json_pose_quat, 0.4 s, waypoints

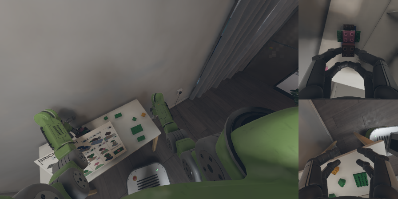R 508 -200 70, -1 1 -100, -100 10 1, 44, tips 18 -30 147, 18 30 146, -18 30 147, -18 -30 147. L 508 430 142, -1 0 -100, -78 -62 1, 25, tips 18 20 146, 18 -21 146, -18 -6 141, -18 4 141. Base. Camera 104 -20 912, 57 -17 -81, -29 -96 0
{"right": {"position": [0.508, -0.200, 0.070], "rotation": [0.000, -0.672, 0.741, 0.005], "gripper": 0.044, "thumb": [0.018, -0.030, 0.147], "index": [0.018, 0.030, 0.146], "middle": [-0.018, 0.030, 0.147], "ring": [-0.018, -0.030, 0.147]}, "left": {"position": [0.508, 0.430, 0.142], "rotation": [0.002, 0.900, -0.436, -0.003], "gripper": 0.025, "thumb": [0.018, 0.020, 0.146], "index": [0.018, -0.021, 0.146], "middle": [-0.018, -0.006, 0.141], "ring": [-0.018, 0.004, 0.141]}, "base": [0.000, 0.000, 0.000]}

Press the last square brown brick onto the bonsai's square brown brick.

{"right": {"rotation": [0.001, -0.672, 0.741, 0.005], "thumb": [0.018, -0.031, 0.147], "middle": [-0.018, 0.029, 0.146], "ring": [-0.018, -0.029, 0.147]}, "left": {"position": [0.508, 0.429, 0.142], "gripper": 0.010, "thumb": [0.018, -0.010, 0.131], "index": [0.018, 0.022, 0.122], "middle": [-0.018, 0.019, 0.126], "ring": [-0.018, -0.019, 0.125]}}
